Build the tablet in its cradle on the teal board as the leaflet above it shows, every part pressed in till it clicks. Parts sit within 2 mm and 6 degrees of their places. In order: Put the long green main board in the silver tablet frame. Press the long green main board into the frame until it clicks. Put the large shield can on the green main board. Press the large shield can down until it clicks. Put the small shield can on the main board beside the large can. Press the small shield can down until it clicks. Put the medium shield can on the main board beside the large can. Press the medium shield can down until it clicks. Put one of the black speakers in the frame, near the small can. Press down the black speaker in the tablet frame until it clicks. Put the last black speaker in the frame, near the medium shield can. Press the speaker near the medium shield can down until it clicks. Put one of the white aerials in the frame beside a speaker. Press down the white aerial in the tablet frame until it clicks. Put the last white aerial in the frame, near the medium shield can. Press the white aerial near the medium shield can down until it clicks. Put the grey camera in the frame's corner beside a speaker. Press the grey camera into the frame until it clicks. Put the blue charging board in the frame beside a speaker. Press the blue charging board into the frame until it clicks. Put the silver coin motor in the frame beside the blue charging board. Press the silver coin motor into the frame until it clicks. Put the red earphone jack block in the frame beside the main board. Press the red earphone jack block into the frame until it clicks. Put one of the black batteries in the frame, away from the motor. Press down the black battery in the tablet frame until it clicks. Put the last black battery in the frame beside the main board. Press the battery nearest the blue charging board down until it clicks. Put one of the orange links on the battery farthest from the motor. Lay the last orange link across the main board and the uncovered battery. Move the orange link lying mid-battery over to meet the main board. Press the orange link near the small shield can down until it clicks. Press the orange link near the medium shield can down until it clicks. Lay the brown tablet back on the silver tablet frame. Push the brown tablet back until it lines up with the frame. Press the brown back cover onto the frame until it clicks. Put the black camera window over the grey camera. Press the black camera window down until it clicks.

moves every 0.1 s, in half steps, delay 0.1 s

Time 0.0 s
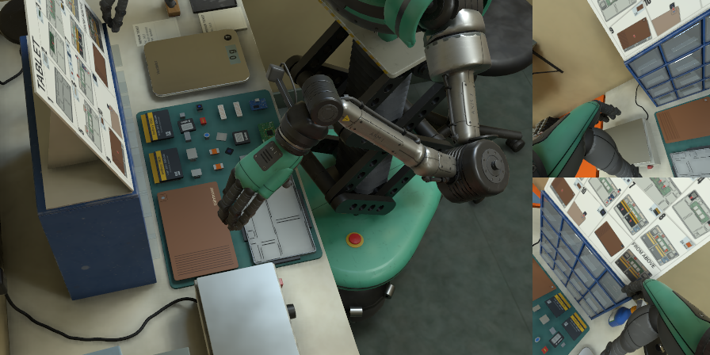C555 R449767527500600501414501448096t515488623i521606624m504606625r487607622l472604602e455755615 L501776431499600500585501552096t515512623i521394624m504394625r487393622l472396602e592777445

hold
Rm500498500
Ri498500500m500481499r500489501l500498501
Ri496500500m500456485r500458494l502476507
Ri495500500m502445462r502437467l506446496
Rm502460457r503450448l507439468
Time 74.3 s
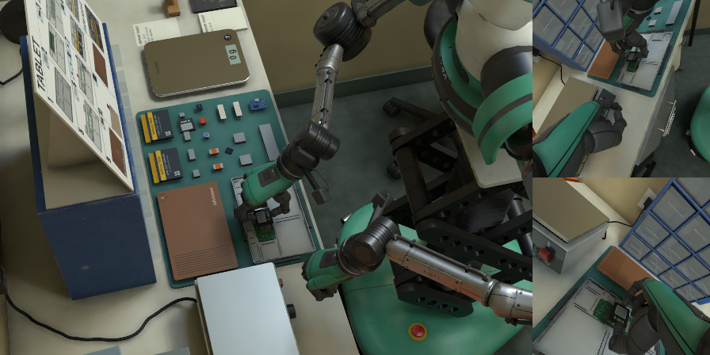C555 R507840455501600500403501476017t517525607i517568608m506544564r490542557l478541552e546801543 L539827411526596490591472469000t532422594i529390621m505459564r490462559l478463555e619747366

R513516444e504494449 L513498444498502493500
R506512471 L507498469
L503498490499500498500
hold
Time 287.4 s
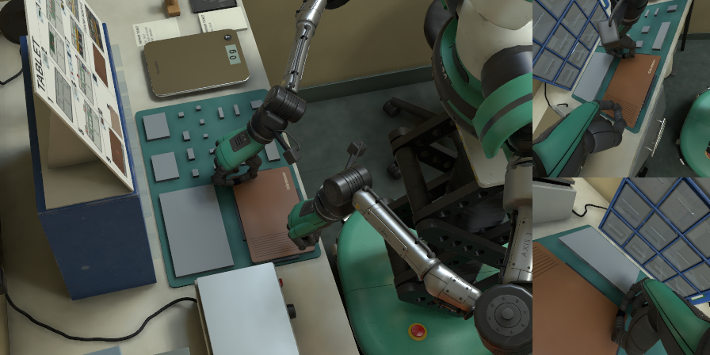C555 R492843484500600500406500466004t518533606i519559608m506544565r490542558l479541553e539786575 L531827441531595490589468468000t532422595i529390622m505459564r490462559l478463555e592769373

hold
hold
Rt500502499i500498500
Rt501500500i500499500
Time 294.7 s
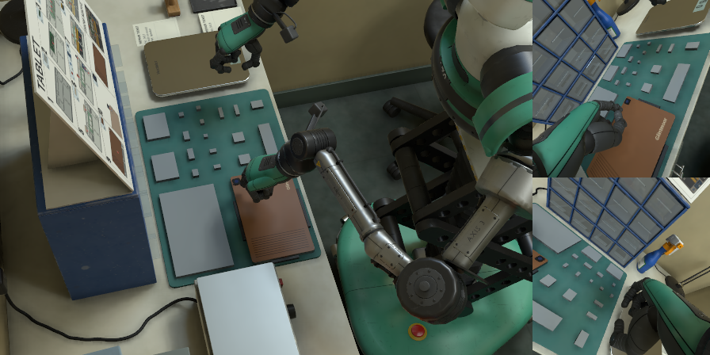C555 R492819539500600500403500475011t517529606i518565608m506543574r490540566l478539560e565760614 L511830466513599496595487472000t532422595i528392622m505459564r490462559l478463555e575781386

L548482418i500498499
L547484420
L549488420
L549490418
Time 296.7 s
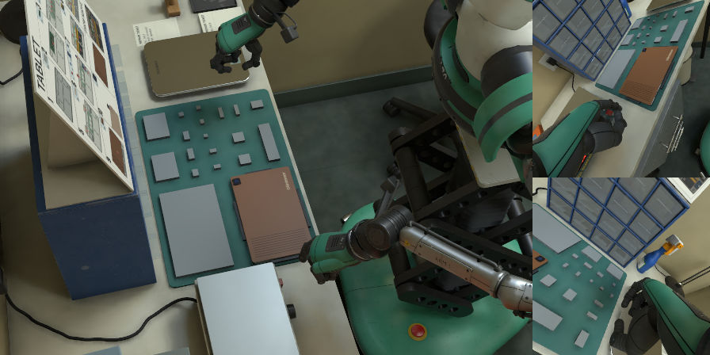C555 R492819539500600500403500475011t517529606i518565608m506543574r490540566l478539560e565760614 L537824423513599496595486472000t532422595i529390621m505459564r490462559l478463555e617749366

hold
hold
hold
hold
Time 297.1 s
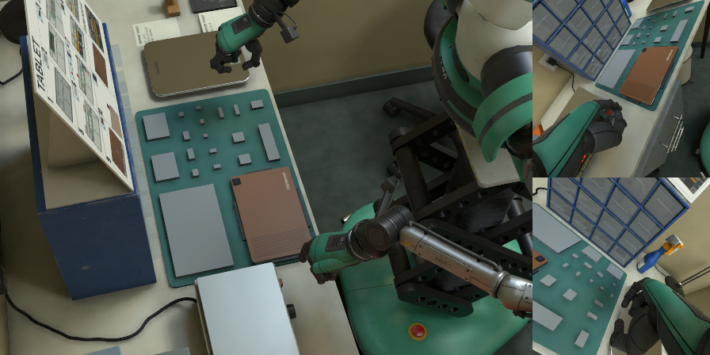C555 R492819539500600500403500475011t517529606i518565608m506543574r490540566l478539560e565760614 L537824423513599496595486472000t532422595i529390621m505459564r490462559l478463555e617749366

done
